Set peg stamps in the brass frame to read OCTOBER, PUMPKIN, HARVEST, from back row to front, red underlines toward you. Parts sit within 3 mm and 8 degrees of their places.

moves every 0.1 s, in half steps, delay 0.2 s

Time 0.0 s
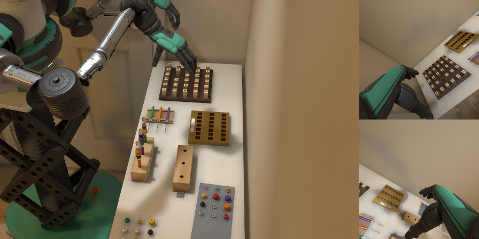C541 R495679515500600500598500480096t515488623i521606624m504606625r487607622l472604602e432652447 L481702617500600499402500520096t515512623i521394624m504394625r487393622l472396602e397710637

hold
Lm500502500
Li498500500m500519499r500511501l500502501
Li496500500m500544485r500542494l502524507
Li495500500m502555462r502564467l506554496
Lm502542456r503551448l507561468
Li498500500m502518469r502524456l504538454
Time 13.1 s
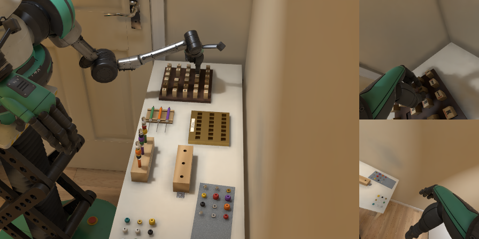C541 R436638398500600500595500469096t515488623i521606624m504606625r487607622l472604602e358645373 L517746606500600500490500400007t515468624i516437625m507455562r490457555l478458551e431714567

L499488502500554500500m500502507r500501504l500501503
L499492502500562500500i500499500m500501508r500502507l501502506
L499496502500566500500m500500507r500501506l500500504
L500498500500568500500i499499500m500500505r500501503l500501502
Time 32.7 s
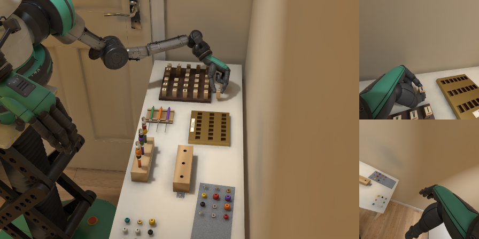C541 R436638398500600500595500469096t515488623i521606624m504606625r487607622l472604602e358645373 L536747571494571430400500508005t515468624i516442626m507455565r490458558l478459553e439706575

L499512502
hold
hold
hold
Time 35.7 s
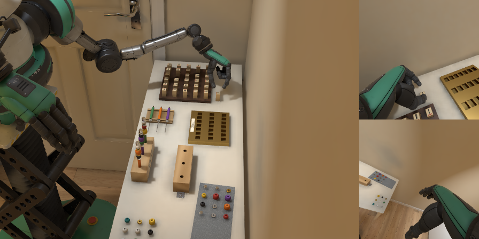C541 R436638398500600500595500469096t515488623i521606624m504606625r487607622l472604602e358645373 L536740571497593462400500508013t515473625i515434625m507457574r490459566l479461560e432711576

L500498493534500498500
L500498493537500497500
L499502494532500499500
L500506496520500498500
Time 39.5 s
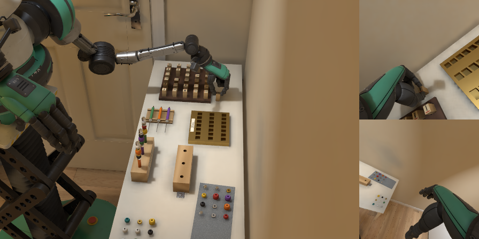C541 R436638398500600500595500469096t515488623i521606624m504606625r487607622l472604602e358645373 L535749570500600500401500512003t515466624i516440625m507457571r490460563l479461557e428713576

L500466500m500500497r500500497l500500498
L500446500m500500497r499500497l500500498
L502436489
L505440470t502486496m500500497r500499497l500499498
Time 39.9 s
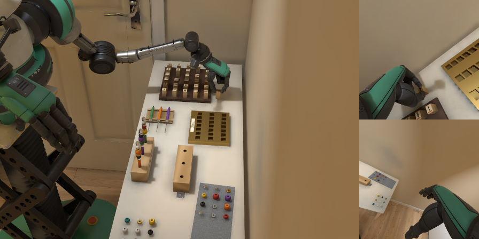C541 R436638398500600500595500469096t515488623i521606624m504606625r487607622l472604602e358645373 L535742570500600500401500511003t515466624i516440625m507456568r490460560l479460554e429712577

L510458440
L515476412500498500500
L516496399500496500500m500499498r499499499l500499499
L516510404500496500500
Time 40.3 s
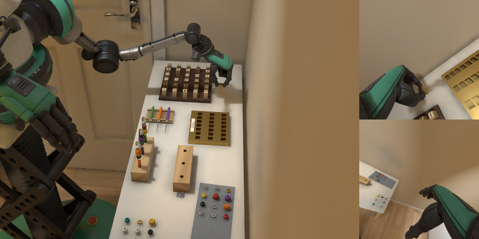C541 R436638398500600500595500469096t515488623i521606624m504606625r487607622l472604602e358645373 L537733559500600500401500511003t515466624i516440625m507456565r490459557l479459552e434711573

L513520428
L507524459500498500500r500499499l500499499
L501518484
L499510497
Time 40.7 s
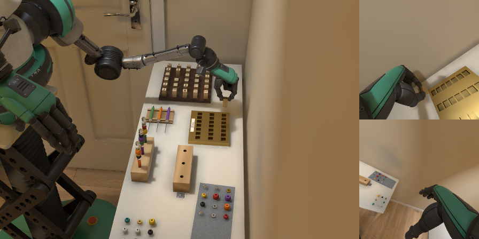C541 R436638398500600500595500469096t515488623i521606624m504606625r487607622l472604602e358645373 L540736544500600501400500509003t515466624i516440625m507455563r490458556l478458551e436712565

hold
hold
hold
L498508499
L497516498
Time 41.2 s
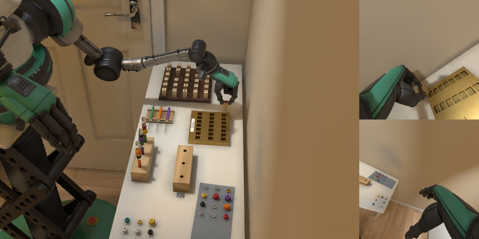C541 R436638398500600500595500469096t515488623i521606624m504606625r487607622l472604602e358645373 L540738544500600501400500509003t515466624i516440625m507455563r490457556l478458551e436712565

L496524500500502500500
L497526501
L499526502
L500522500
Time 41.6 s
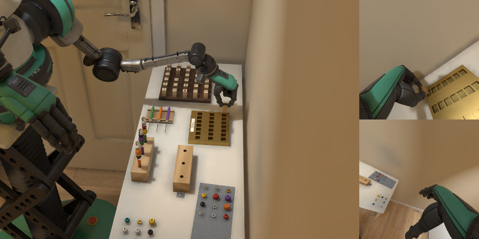C541 R436638398500600500595500469096t515488623i521606624m504606625r487607622l472604602e358645373 L539742543500600501400500509003t515466624i516440625m507455563r490457556l478458551e435713565

L500516500
L500512500
hold
L500502500
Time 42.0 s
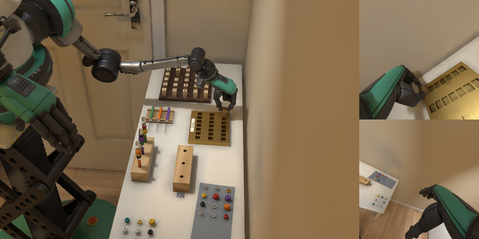C541 R436638398500600500595500469096t515488623i521606624m504606625r487607622l472604602e358645373 L539746543500600501400500509003t515466624i516440625m507455563r490457556l478458551e434713565

L500500500
hold
L500500500t501489497i501510497
L500502500t500496499i500504499
L500506500t500501500i500499500
L500506500t500501500i500499500
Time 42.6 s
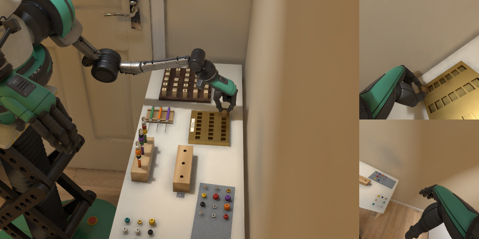C541 R436638398500600500595500469096t515488623i521606624m504606625r487607622l472604602e358645373 L539746543500600501400500509004t515466624i515439625m507455563r490457556l478458551e434713565

L500506500t500502500i500498500
Lt500502500i500498500
L500500500t501504500i500496500
Lt500504500i499498500m500500502r500501502l500501501
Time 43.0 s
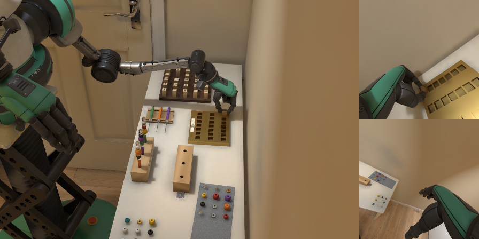C541 R436638398500600500595500469096t515488623i521606624m504606625r487607622l472604602e358645373 L539748543500600501400500509007t515468625i515437625m507455563r490457556l478458551e434714565

L500494500r500501504l500501502
L500480500i500499500m500502505l501502505
L498464503m499501507r500501506l501501503
L485454516m499500505l501502505
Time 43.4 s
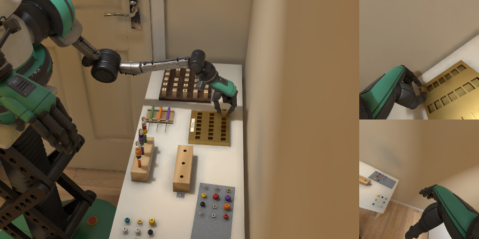C541 R436638398500600500595500469096t515488623i521606624m504606625r487607622l472604602e358645373 L539746543500600501400500509012t515472625i515434626m507456566r490459559l478459553e434713565

L467452534m500500503r500501505
L445464557m500500502r500500502l500501504
L429480576m500500502r500500502l500500502
L421492585m500500502
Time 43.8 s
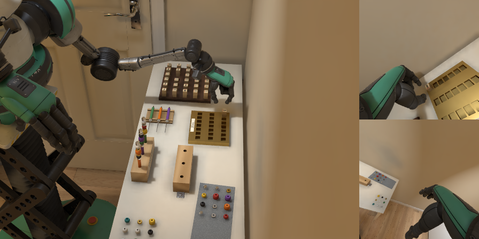C541 R436638398500600500595500469096t515488623i521606624m504606625r487607622l472604602e358645373 L533737550501600500400500509012t515472625i515433626m506457571r490460565l479461558e430714570

L418496588m500500502
L420500586m500500502
L420500586e420504533
L420502586
